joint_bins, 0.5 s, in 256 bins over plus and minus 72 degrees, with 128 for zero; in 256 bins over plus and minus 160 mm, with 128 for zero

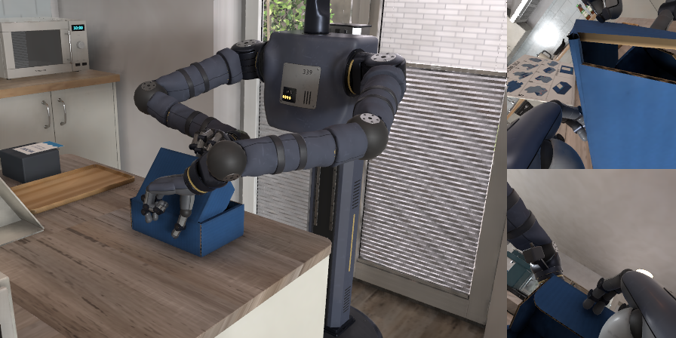R joints 74 22 -108 117 -38 -84 106, 540 50 1010, 85 30 -44, 42 13 90, 37, tips 15 20 124, 24 71 125, 7 72 123, -10 40 65, -21 39 57. L joints 74 24 -74 52 119 -59 -75, 679 69 925, 16 -25 -96, -7 96 -26, 51, tips 17 -14 125, 25 -80 125, 6 -80 126, -10 -40 66, -21 -39 60. Torso joints 677. Base. Camera 1328 832 1379, -73 -60 -32, -64 77 2

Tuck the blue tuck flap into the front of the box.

129 129 132 140 145 123 122 85 128 131 128 128 128 128 128 127 129 128 128 129 128 128 129 128 128 128 129 128 128 128 134 127 128 128 128 129 128 128 128 128 128 128 128 128 128 128 128 128 128 128
